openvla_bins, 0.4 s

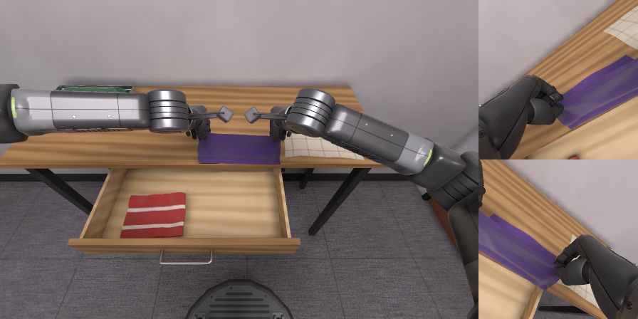R 97 -61 604, -6 56 83, -3 -83 56, 0, tips 13 48 122, 17 56 126, 4 54 125, -13 49 121, -27 52 110. L -100 -63 606, 6 56 83, -2 83 -56, 0, tips 17 -51 121, 24 -57 126, 3 -52 124, -13 -50 121, -28 -51 110. Base. Head 0 50. Camera 1378, 0 -61 -79

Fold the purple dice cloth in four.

130 113 149 97 127 129 0 128 128 128 128 128 128 128 128 128 128 128 128 128 128 128 130 113 150 96 129 127 0 128 128 128 128 128 128 128 128 128 128 128 128 128 128 128 128 128 128 128 128
